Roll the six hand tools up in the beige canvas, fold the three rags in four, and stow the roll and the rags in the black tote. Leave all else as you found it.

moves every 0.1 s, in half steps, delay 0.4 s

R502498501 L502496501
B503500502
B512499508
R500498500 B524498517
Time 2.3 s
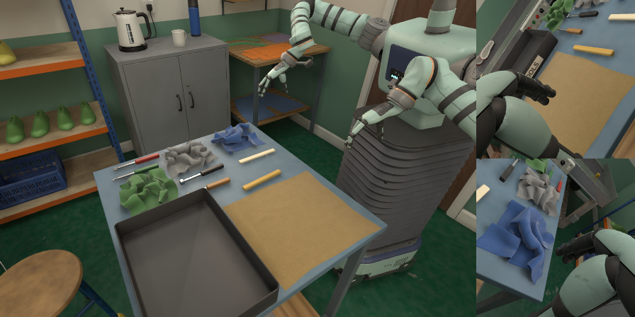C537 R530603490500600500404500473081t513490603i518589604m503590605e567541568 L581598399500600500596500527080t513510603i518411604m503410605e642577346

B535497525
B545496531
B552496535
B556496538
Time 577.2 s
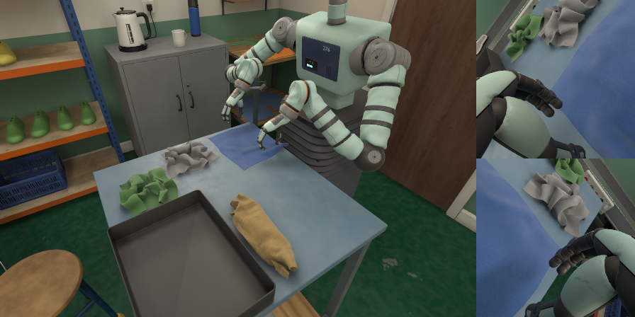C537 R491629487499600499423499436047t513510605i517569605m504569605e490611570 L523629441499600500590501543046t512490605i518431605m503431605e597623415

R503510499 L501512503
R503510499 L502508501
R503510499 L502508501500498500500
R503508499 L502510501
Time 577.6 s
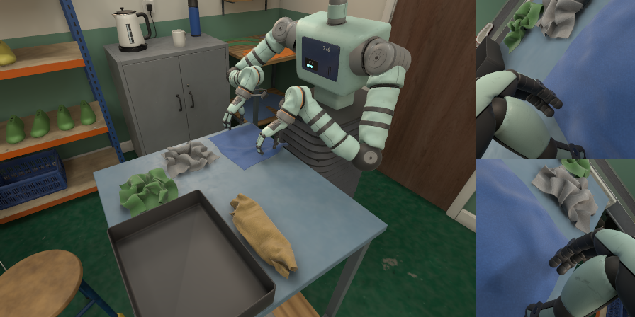C537 R492635485500600500422500438047t513510605i517569605m504569605e493615569 L522636443499600499586501551046t512490605i518431605m503431605e598626419

R502508501 L502508501
L502504501
hold
Rt499500500m499499501
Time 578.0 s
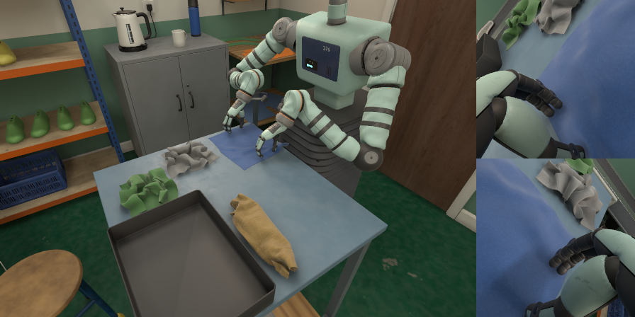C537 R492638485500600500421499438047t513510605i517569605m504569605e494615569 L521639444499600499586502551046t512490605i518431605m503431605e599626419

Lt501501500
Rt499503500i500497500m500498501 Lt501497500i500503500m500502501
Rt500505500i500495500m500495500 Lt501495500i500505500m500504501
Li500505500m500505500
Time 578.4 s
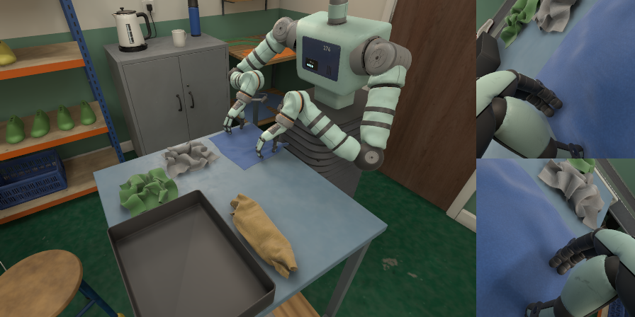C537 R492639485500600500421500438047t513510605i517569605m504569605e494616570 L521640444499600500586501552046t512490605i518431605m503431605e599626419

Rt500505500i500495500m500495500 Li500505500m500505500
Ri500495500m500495500 Li500505500m500505500
Rt500505500i500495500m500495500 Li500505500m500505500
Ri500495500m500495500 Lt501500500i500506500m500505500
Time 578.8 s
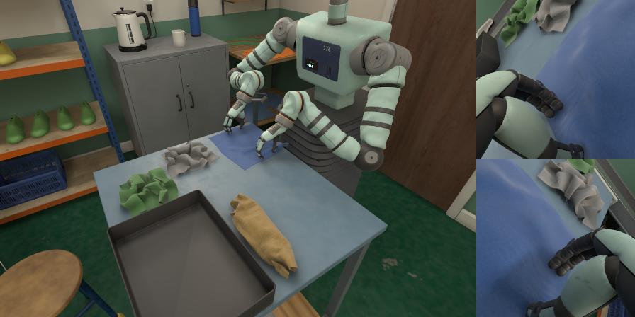C537 R492639485499600499422499438042t513511605i517565605m504566605e494616570 L521639444499600499586501552043t512489605i518434605m503433605e599626419

Rt500505500i500495500m500495500 Li500506500m500505500
Rt500506500i500495500m500495500 Li500506500m500505500
Ri500494500m500495500 Li500506500m500505500
Rt500506500i501494500m500495500 Li500506500m500505500
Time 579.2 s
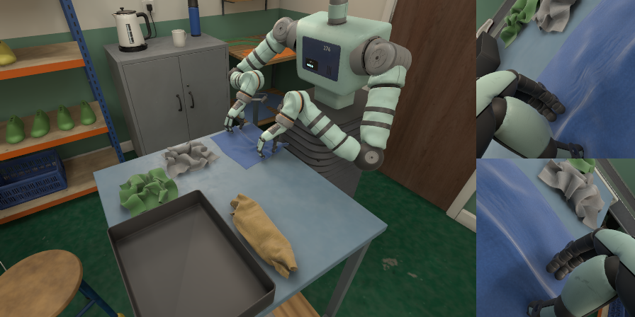C537 R492639485500600500422500438035t513513605i517560605m504561605e494616570 L521640444499600499586501552036t512489605i518440605m503440605e599626419

Rt500507500i501494500m500495500 Li500506500m500505500
Rt500507500i500494500m500495500 Li500507500m500505500
Rt500508499i500494499m500495500 Li500507500m500505500
Rt501508499i500494499m500495500 Li500508499m500505500
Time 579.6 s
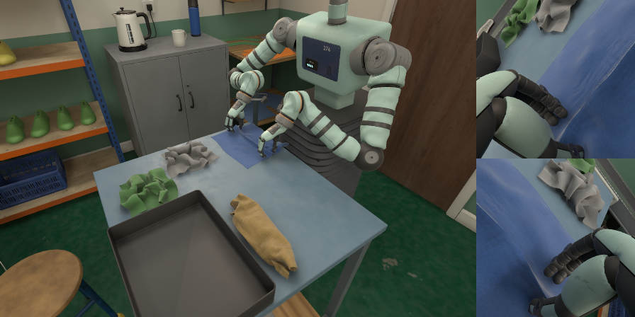C537 R492639485500600500422500438025t512516605i518552606m504554605e494616570 L521639444499600499586501552030t512490605i518447606m503446605e599626419

Rt501508500i500494500m500495500 Lt500499500i500503499m500505500
Rm500495500 Lm500505500
Rt501502500i500495499m500495500 Lm500505500
Rm500495500 Lm500505500
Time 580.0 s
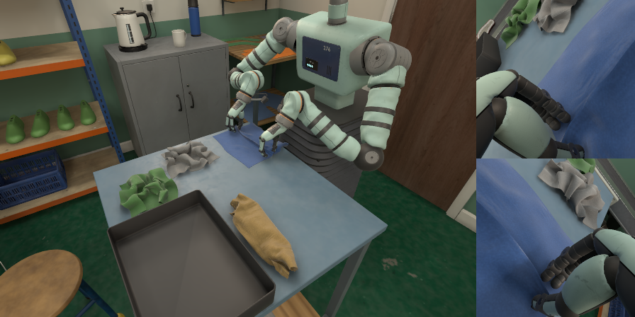C537 R492639485500600500422500438014t512521605i518546605m504548605e494616570 L521639444498600499586502552024t513490605i518453606m503452605e599626419

Ri500497499m500494500 Lm500505500
Rt501511498i499498499m500498499 Lt501485499i500506498m500502499
Rt502522494i498491496m500495497 Lt502474495i499513495m501504497
Rt503531488i498486493m501492495 Lt503466491i498518492m501507496
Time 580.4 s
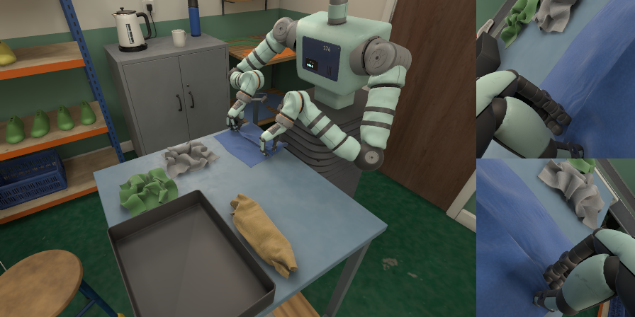C537 R492639485500600500422500438006t512524605i518540605m504543606e494616570 L521640444499600499586501552019t512489604i518456605m503458605e599626419

Rt503530487i499484491m501492495 Lt503474491i498514493m501508496
Li498513493
Lt502477491i498514492
hold
